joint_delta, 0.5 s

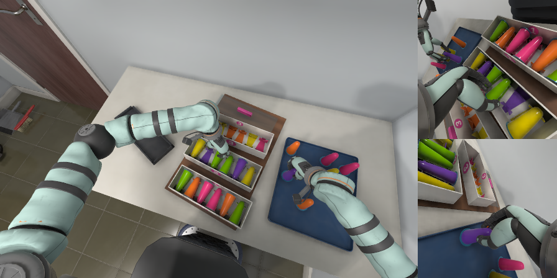R joints 32 55 -38 109 63 -69 38, 489 -224 91, 4 -7 -100, 86 50 -1, 17, tips 13 24 104, 18 52 105, 3 54 105. L joints 69 34 -66 83 111 -87 -21, 477 60 107, 7 31 -95, 22 92 31, 32, tips 12 -17 104, 17 -62 105, 3 -61 106. Torso joints 282. Base. Camera 237 -29 760, 39 17 -91, 31 -95 -5

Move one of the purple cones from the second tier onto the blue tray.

R493484488495453496507485t501511497i500494498m500496499 L435430581463527602391500t500500500i500500500m500500500 B500500500
